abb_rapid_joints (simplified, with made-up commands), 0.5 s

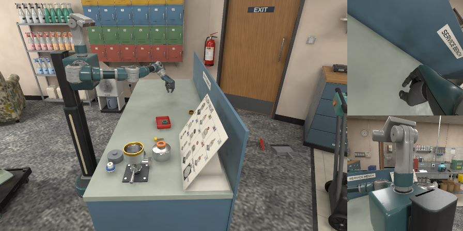R joints 83 -19 -90 47 45 -88 82, 626 207 77, -2 -12 -99, 96 -29 1, 3, tips 15 34 124, 16 60 125, 6 44 74, -10 40 66, -22 40 59. Torso joints 693. Base. Camera 661 -1325 648, 0 89 -46, 100 0 -1
MoveAbsJ [82.6,-18.6,-90.2,46.9,45.1,-88.5,82.1], v10, fine, tool0;
g_MoveTo 2.7;
Set_thumb [14.9,33.9,124.1];
Set_index [15.6,59.6,125.2];
Set_middle [6.5,43.5,74.0];
Set_ring [-9.9,39.9,65.6];
Set_little [-21.6,39.6,59.1];
Set_torso [692.9];
Set_base [0.0,0.0,0.0];

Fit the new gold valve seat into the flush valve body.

MoveAbsJ [81.7,-6.8,-88.5,55.1,43.8,-84.8,79.5], v200, fine, tool0;
g_MoveTo 3.4;
Set_thumb [14.9,33.0,124.1];
Set_index [15.6,60.5,125.2];
Set_middle [6.4,42.8,73.4];
Set_ring [-9.9,40.0,65.8];
Set_little [-21.4,39.5,59.1];
Set_base [0.0,0.2,0.0];
